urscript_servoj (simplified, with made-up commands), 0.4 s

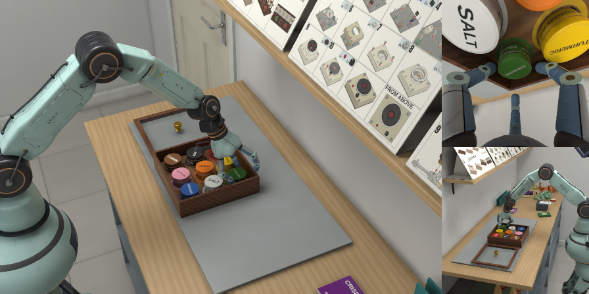R joints -1 40 94 -32 24 4, 628 -40 943, 35 -21 -91, 86 45 23, 77, tips 0 -45 147, 40 24 147, -40 23 147. Torso joints 318. Base. Camera 123 -1206 2052, 28 73 -62, 92 -39 -5
servoj([-0.0221, 0.7039, 1.6351, -0.5603, 0.4238, 0.0622])
rq_move(117)
set_thumb([0.000, -0.045, 0.147])
set_index([0.040, 0.024, 0.147])
set_middle([-0.040, 0.023, 0.147])
set_torso([0.318])
set_base([0.000, 0.000, 0.0000])

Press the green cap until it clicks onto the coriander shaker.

servoj([-0.0051, 0.6672, 1.6545, -0.5287, 0.4320, 0.0148])
rq_move(119)
set_index([0.039, 0.023, 0.147])
set_middle([-0.040, 0.023, 0.146])
set_base([0.000, 0.000, -0.0001])
